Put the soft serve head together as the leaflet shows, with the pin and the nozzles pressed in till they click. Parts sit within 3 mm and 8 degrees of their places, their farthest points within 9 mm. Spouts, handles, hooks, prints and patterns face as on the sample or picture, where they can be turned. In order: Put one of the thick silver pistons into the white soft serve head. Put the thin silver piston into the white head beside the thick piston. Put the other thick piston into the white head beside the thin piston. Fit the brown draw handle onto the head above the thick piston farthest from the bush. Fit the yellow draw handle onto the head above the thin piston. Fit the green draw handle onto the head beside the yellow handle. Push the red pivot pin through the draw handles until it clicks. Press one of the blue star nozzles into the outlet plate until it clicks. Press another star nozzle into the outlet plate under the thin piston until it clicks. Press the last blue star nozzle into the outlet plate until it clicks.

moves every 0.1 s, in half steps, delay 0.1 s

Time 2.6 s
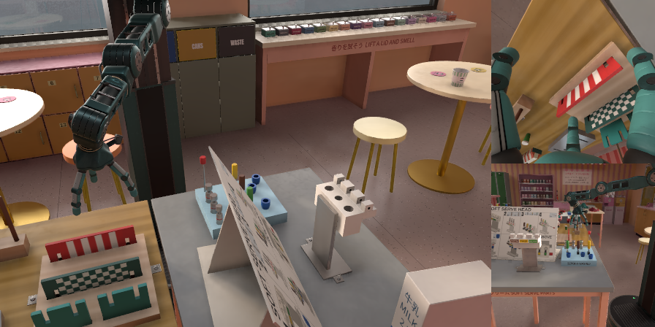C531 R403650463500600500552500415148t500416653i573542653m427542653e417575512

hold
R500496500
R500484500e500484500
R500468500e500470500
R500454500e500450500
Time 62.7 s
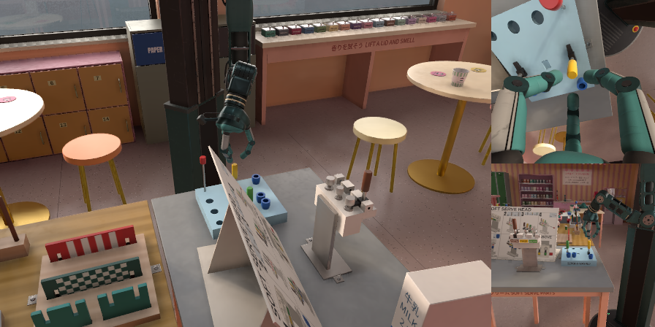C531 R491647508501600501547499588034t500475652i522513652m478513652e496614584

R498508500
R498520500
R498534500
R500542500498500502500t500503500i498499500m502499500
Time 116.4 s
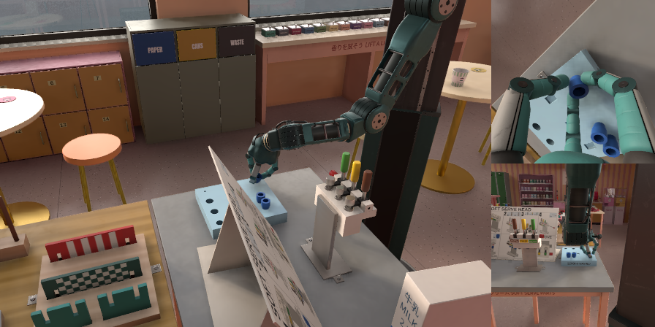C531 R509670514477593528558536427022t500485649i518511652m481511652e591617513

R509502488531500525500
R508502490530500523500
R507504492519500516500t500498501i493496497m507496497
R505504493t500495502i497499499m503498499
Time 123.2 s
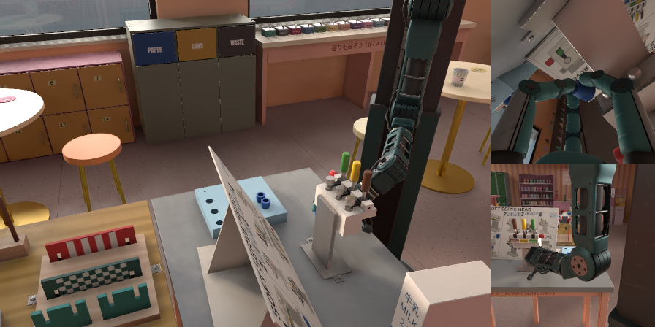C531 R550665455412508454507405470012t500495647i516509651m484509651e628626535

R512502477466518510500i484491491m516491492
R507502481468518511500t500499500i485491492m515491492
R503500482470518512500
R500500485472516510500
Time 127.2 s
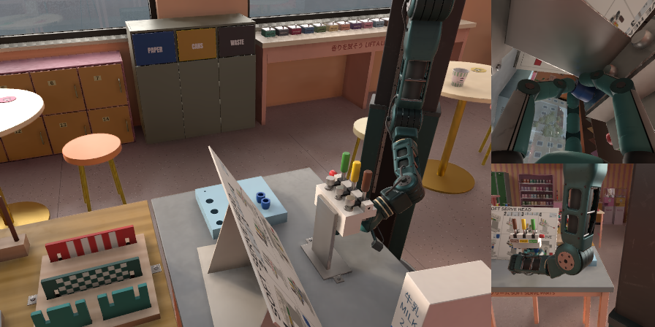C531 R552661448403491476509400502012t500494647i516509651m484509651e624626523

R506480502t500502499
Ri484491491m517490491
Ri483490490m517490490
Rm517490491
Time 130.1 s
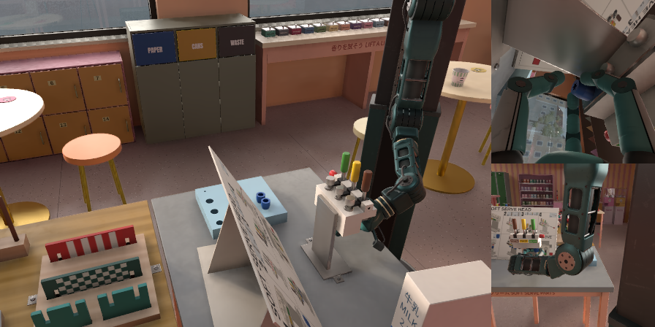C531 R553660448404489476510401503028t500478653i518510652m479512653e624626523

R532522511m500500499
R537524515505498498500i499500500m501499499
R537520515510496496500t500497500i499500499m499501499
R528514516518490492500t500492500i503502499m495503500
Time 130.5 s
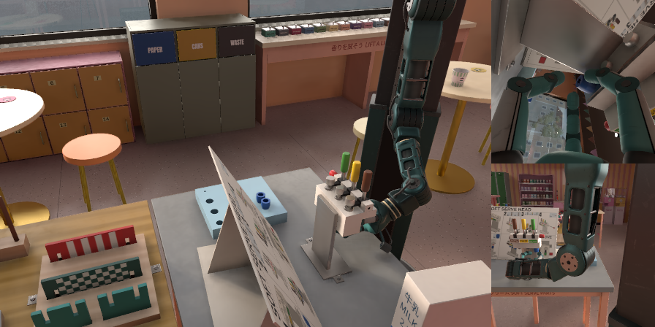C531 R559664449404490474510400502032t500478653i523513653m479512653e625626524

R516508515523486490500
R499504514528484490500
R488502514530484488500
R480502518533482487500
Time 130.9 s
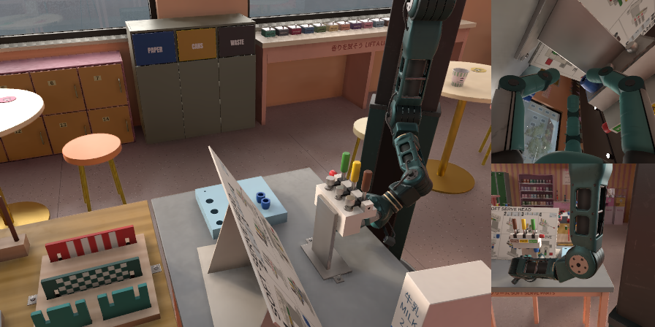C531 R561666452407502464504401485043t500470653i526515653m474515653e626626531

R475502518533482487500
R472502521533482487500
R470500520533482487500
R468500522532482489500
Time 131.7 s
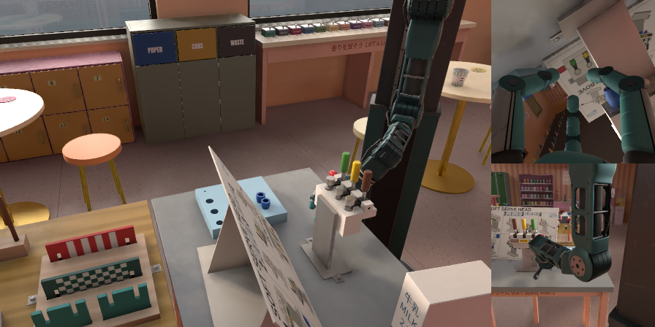C531 R550667460421538451496418443044t500470653i526515653m474515653e629626535

R457498526529478488500
R457494528529476488500
R456492530529476486500
R456490530527476485500
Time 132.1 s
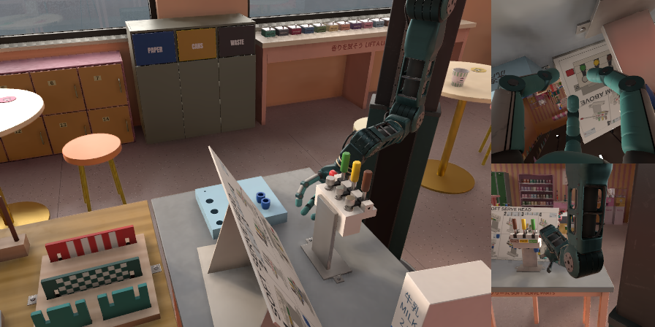C531 R541667466434554448500431428044t500470653i526515653m474515653e627626530

R453490531527476485500
R452488535527474487500
R453486537527474487500
R455484538527474485500
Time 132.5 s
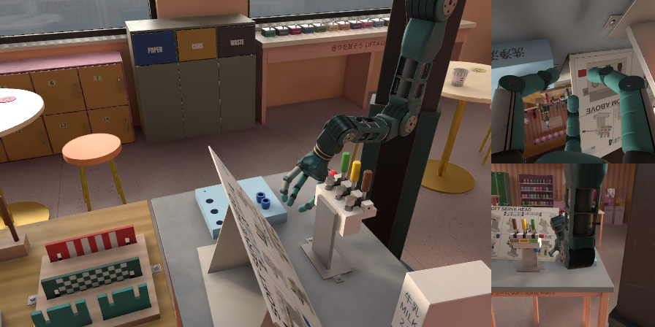C531 R532665472449570449508445417044t500470653i526515653m474515653e618625523

R455484538527474485500
R452484539527474485500
R455484538526474483500
R455484536526474483500
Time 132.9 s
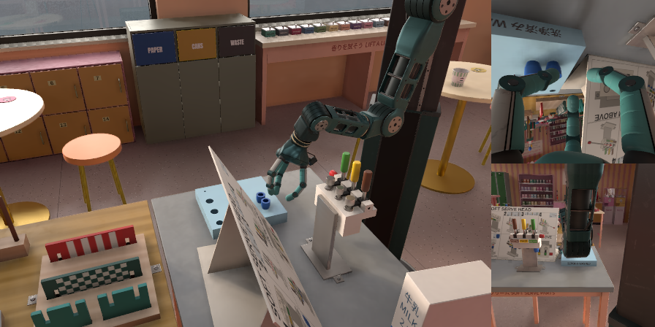C531 R523662481467583456519460410044t500470653i526515653m474515653e605623518

R458484535526474483500
R461488532526474483500
R463490528525476482500
R467496523525476482500
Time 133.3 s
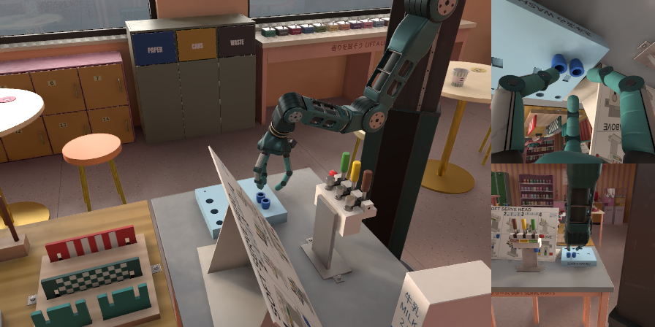C531 R515660488485593468531473409044t500470653i526515653m474515653e591617514

R469502518525476482500
R478508513524478484500
R484508509519480486500
R491508505514486491500
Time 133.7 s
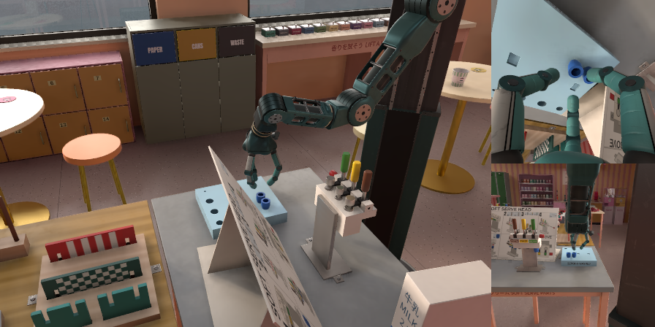C531 R510660492502598483543483411044t500470653i526515653m474515653e579610510

R495506502509490495500
hold
hold
hold
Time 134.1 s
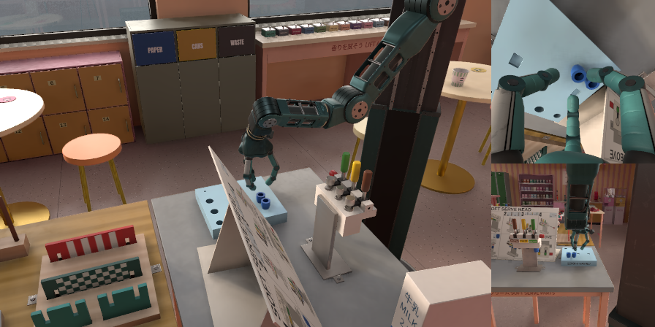C531 R509661493506599488548486413044t500470653i526515653m474515653e575607508

R501510498
R501522496
R502536494
R504544495t500503500i497498500m503498500
R504540495t500506500i495497500m505497500
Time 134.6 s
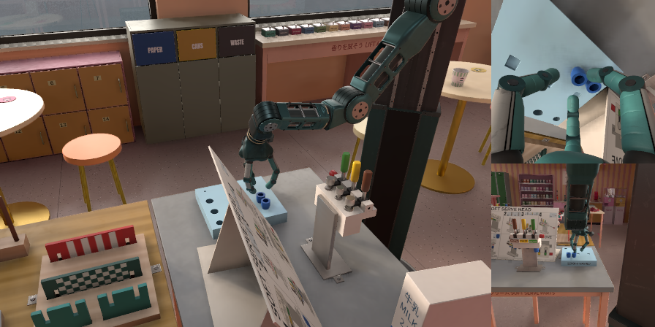C531 R509665492506599488548486413044t500470653i526515653m474515653e575607508

R501530496
R501516498t500506500i495497500m505497500
Rt500502499i498499499m502499499
Rt500505498i494496497m506496497
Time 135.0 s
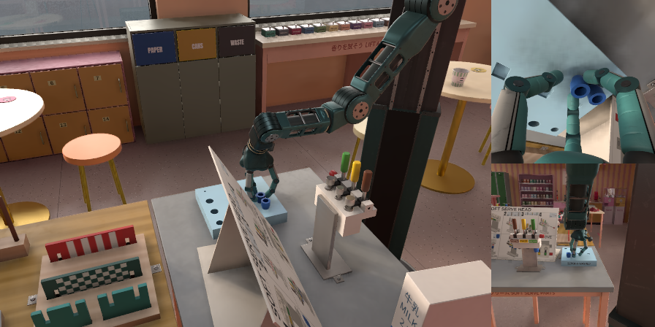C531 R510672491506599488548486413032t500476653i521512653m479512653e576607508

Rt500507497i490494495m510494495
Rt500507497i489494495m511494495
R500500500501500498500
hold
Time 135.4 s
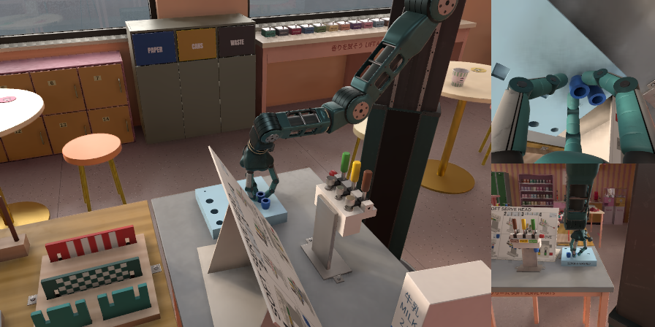C531 R510672491506599488548486413024t500484650i520511652m482511651e576607508

hold
R500488500
R500474500
R500458500502500501500
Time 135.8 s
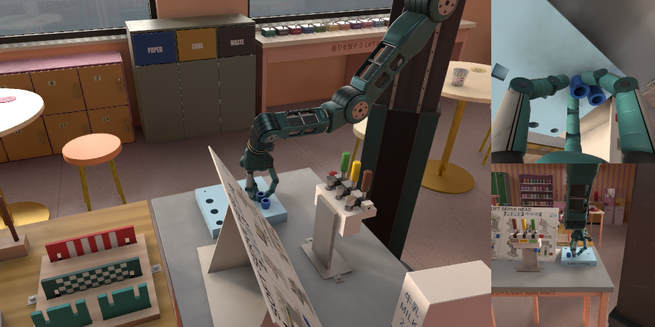C531 R510671491507599488548486413023t500485649i520511652m482511651e575607508

R501452503503500503500
R502460512512500507500
R503478520523500512500
R504492527530500516500
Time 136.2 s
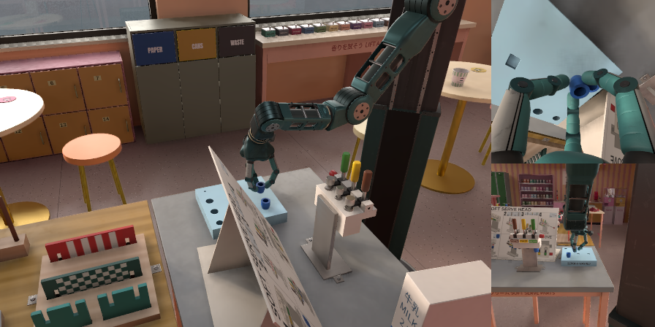C531 R510663492504600492548491413023t500485649i520511652m482511651e577608507

R503498531534500518500
R503500531534500518500
R503500531536500519500
R504500532535500520500
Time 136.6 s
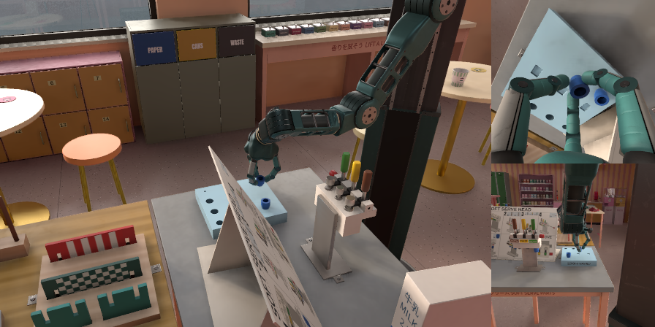C531 R510662499493599514548516413023t500485649i520511652m482511651e581610506

R504500534536500519500
R502500533534500518500
R503502531534500518500
R503504529531500519500
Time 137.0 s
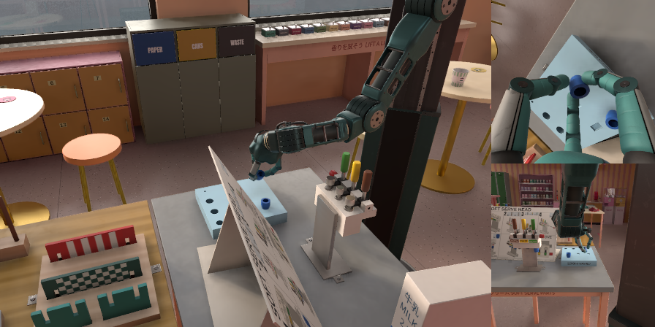C531 R510661507480591537544542421023t500485649i520511652m482511651e586613505

R502506527530500516500
R501518518522500511500
R501530509510500506500
R500536504
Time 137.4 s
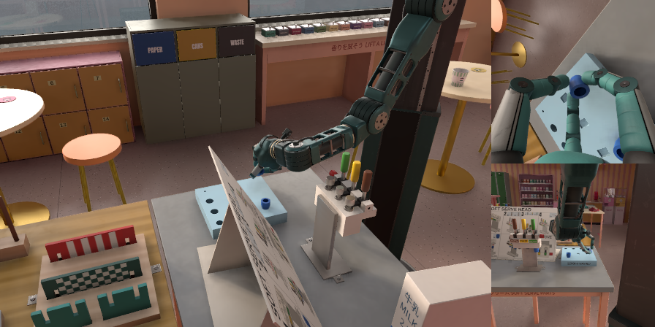C531 R510663512470578554538562431023t500485649i520511652m482511651e588613504

R499534502t500492504i500500501m499501501
R501524498496500499500
R501516496493500495500m499501501
R503508499486500492500i498499500
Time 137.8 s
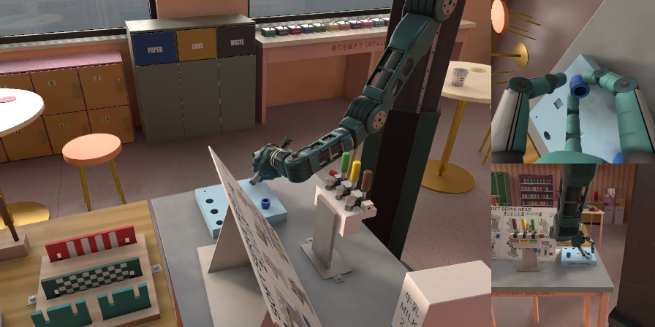C531 R510669513470578555537563432029t500479652i521512653m480511652e586612503

R501506503477500487500
R500504504470500484500i498499500
R497504503466500482500
R496504505466500482500
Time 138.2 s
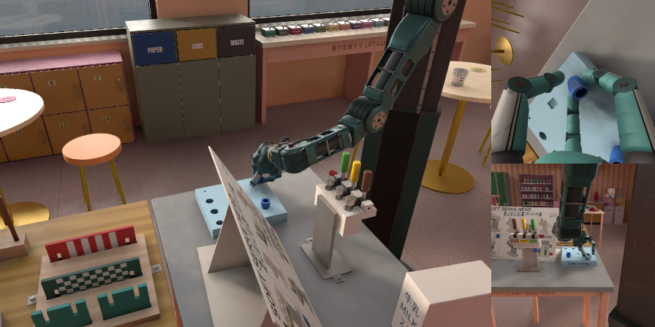C531 R511671512477587543542549424030t500477653i520512653m480512653e587614506

R496504505467500480500i498499499m501499500
R499504504465500480500
R499504504464500481500
R496502505468500483500
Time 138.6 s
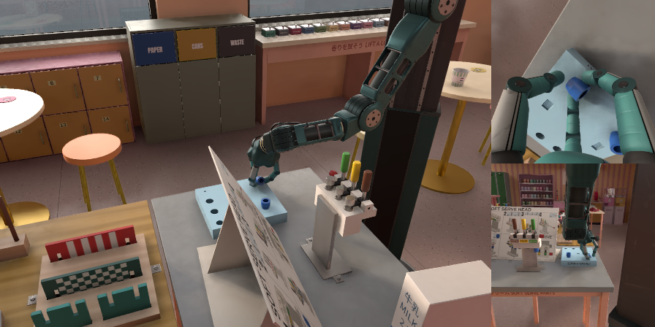C531 R511672512489597521547523415029t500477653i519511653m480512653e586614511

R495502507472500484500t500498499i501501499m500500499
R495502507477500488500t500495500i504502499m497502499
R498502506482500491500i505503499m496502499
R499500504i504502500
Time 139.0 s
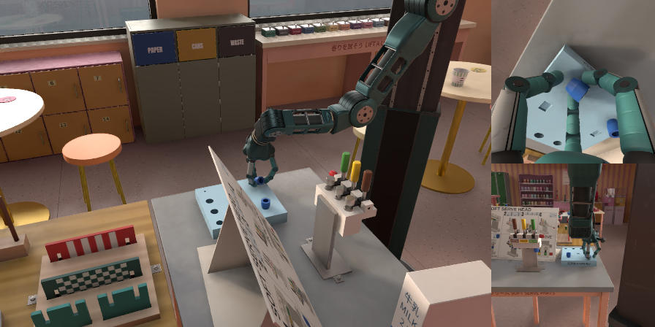C531 R510673513500600500548500412032t500475652i520512652m479512652e582613516

R499498502496500499500i502501501
hold
hold
hold
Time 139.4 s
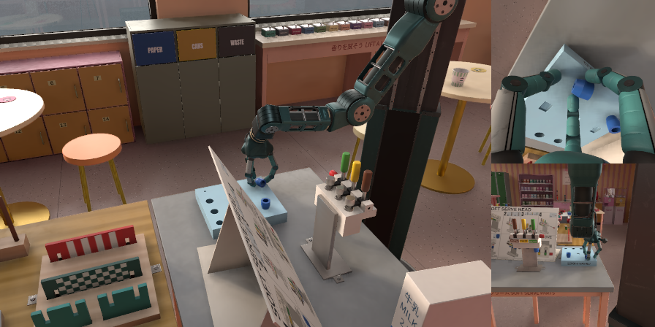C531 R510673513502600495548495413039t500473653i524514652m476514652e581613517

R500502500500492500500
R500502500500484500500t500503500i497499500m502499501
R500500500501478498500t500509500i493496500m506496501
R499500497500478500500t500511500i490494500m510494500
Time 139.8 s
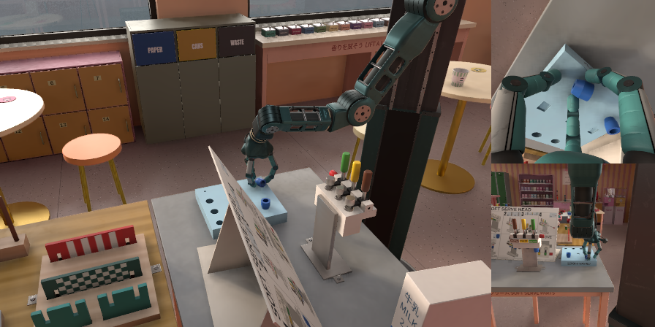C531 R510673513503600496553495415038t500473653i524514653m476514652e582613517

R501500498500486500500t500506498i493496497m507496497
Rt500510495i485491492m515491492
Rt500515491i477487485m523487485
Rt500514492i477487485m523486485
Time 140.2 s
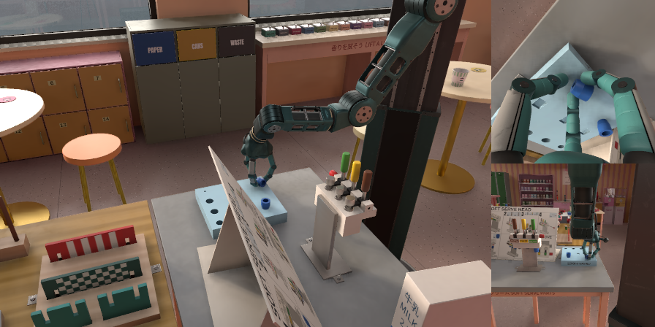C531 R510673513503600496561495421022t500485650i518510652m481511652e583614517

Ri477487485m524486485
Rt500503499i478487486
Rt500501500
hold
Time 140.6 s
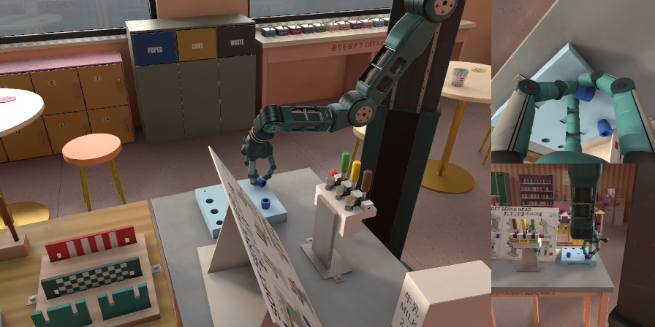C531 R510673513503600496561495421010t500497644i515509650m483510651e583614517

hold
R500494500
R501488498499502502500i479488487
R505482493495506502500
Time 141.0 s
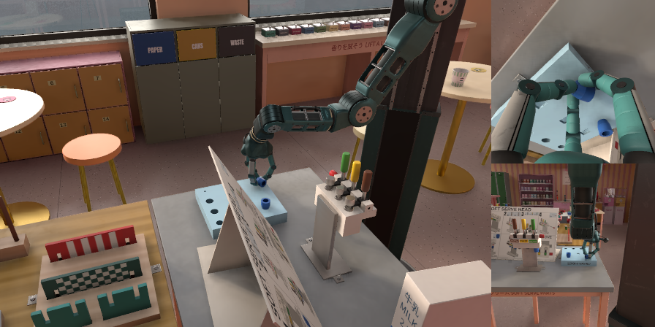C531 R510673513503600496561495421010t500496645i515509650m483510651e583614517

R511478489490510504500
R518476481484516509500
R525480475478522511500
R531486471476524512500m522488486
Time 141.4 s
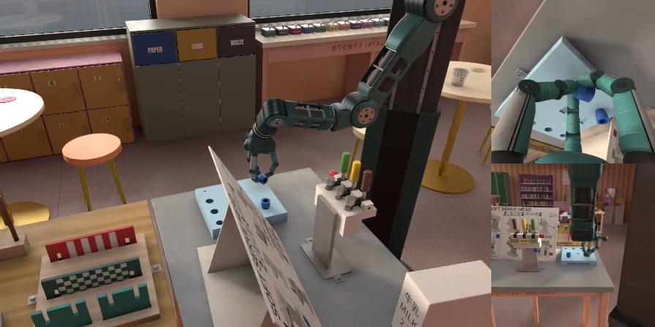C531 R512668511499599489556492417010t500496645i515509650m483510651e586616518

R536492469473524513500m522488486
R539500466471524512500m522488486
R542504465471524512500m523488486
R543508461471524512500
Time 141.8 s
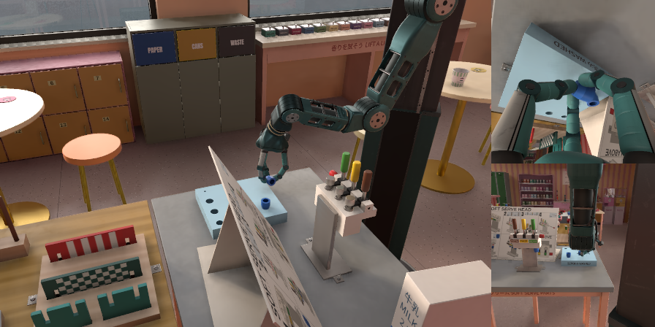C531 R518666504487595473542480412010t500496645i515509650m483510651e596620520

R546508460473524515500m523488486
R548508457471524514500i479489487m523488486
R548508455471524512500i479489487m523488486
R547508452471526512500i478489487m523488486
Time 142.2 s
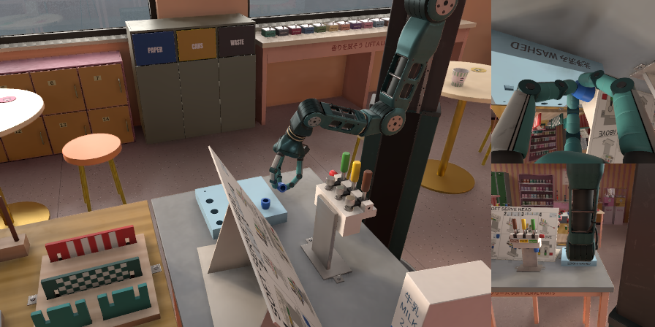C531 R527668495471586458529466411010t500496645i515509650m483510651e611624523

R546506454471526512500i478489487m523488486
R549504453470524510500i478489487m523488486
R549502453470524510500i478489487m523488486
R548500455470526510500i478489487m523488486
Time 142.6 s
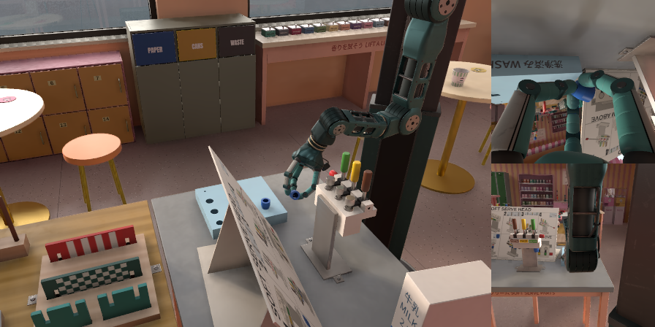C531 R537668485457574448517450415010t500496645i515509650m483510651e624626527

R548498457470526510500i478489487m523488486
R548498457471524508500i478489487m523488486
R545498458471524508500i478489487m523488486
R542498461471524508500i478489487m523488486
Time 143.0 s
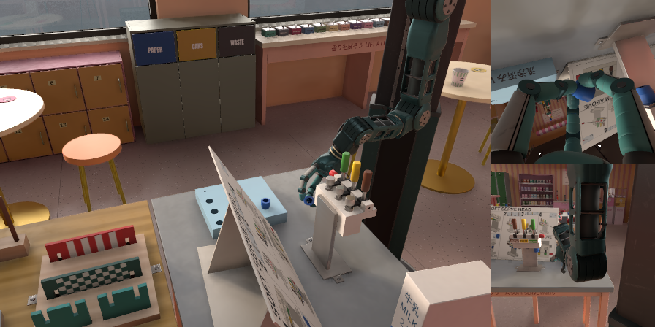C531 R546668476442559444506435424010t500496645i515509650m483510651e634625534

R538498464471522508500i478489487m523488486
R536500465471522508500i478489487m523488486
R534500464472522506500i478489487m523488486
R532498463472520506500i478489487m523488486
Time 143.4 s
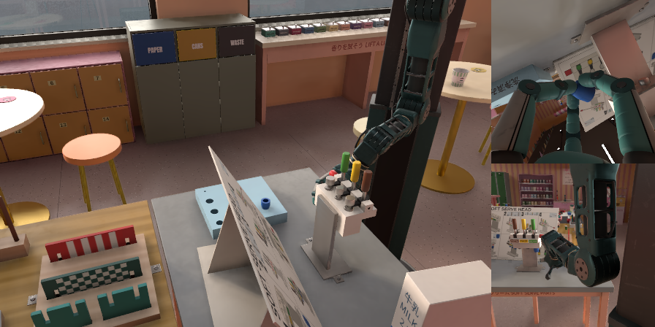C531 R554667468430544444499421438010t500496645i515509650m483510651e636624541

R528498462471518508500i478489487m523488486
R525498460471518508500i478489487m523488486
R523498458469520507500i478489487m523488486
R520498456469520507500i478490487m523488486
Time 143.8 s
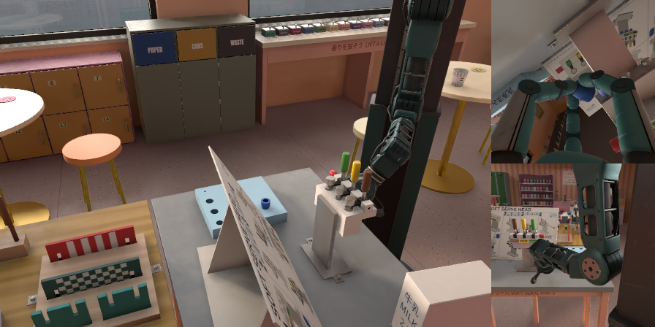C531 R560666460420529447496410456010t500496645i515509650m483510651e632624543

R517500453468518509500i478490487m523489486
R512498449467518508500i478490487m523489486
R506498447467520508500i478490487m523489486
R496498447468524509500i478490487m523489486
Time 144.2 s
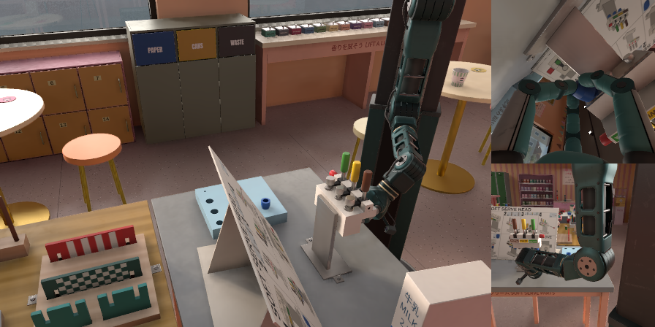C531 R563666451412513454497403477010t500496645i515509650m483510651e627625536

R484498448470524510500i478490487m523489486
R475498455475522507500i478490487m523489486
R469496464478520506500i478490487m523489486
R471496475485516505500i478490487m523489486
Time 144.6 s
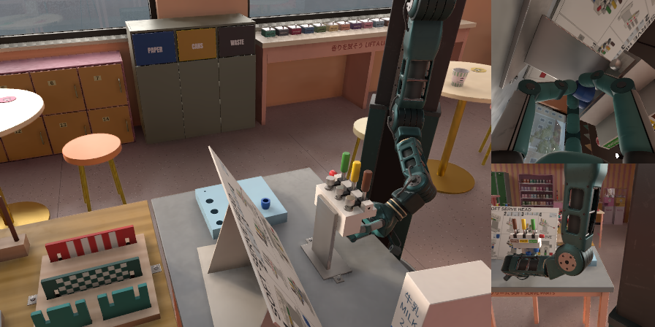C531 R560665441405499467502400498010t500496645i515509650m483510651e624626521

R478496485490510503500i478490487m523489486
R487498495i478490487m523489486
R496500500500502500500i478490487m523489486
Ri478490487m523489486
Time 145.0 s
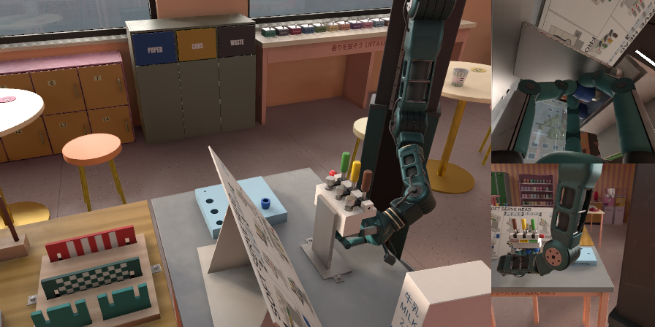C531 R556664437403494476505400506010t500496645i515509650m483510651e623624513

Ri478490487m523489486
Ri478490487m523489486
Ri478490487m523489486
R500498500501500498500i478490487m523489486
R500496500i478490487m523489486
R500494500501500496500i478490487m523489486
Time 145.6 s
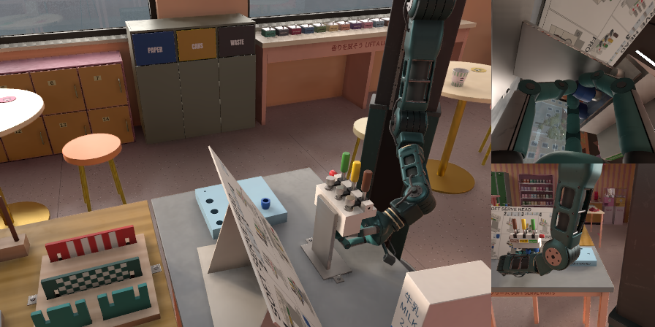C531 R556664437403495476504400505010t500496645i515509650m483510651e623624512

R500490500i478490487m523489486
R500488500i478490487m523489486
R500490500i478490487m523489486
R500494500i478490487m523489486
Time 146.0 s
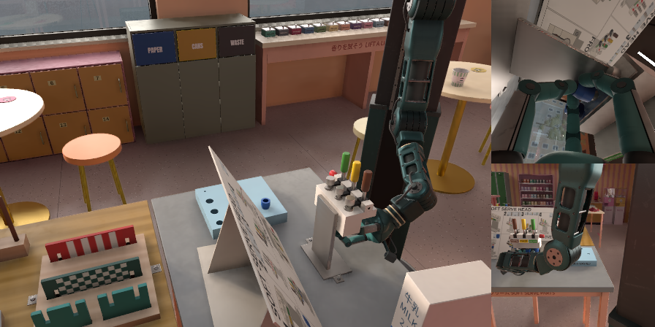C531 R556662437403496476503400504010t500496645i515509650m483510651e623625513

Ri478491487m523490486
Ri478491487m523490486
Ri478491487m523490486
Ri477490487m523490486
Ri477490487m523490486
